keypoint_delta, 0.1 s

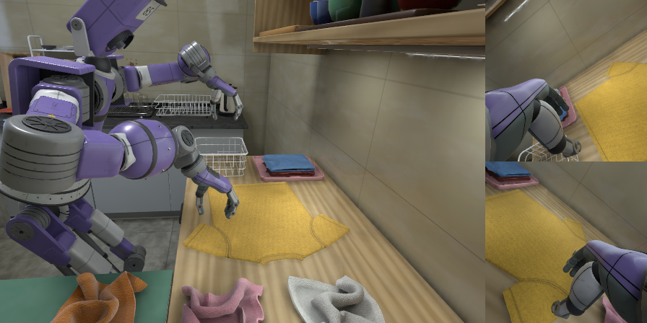R -62 421 660, -6 100 -1, 98 6 19, 55, tips 15 12 124, 21 82 126, 4 82 125, -12 82 122. L -52 232 968, 0 100 0, -99 0 -16, 55, tips 15 -12 124, 21 -82 126, 4 -82 125, -12 -82 122. Base. Camera 528, 1 38 92, 100 -4 0

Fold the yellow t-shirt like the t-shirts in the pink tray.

R489512498521502504483498496t500510500i500489500m500489500r500493500 L488545499519500503481500498t500490500i500511500m500510500r500506500 B500500500
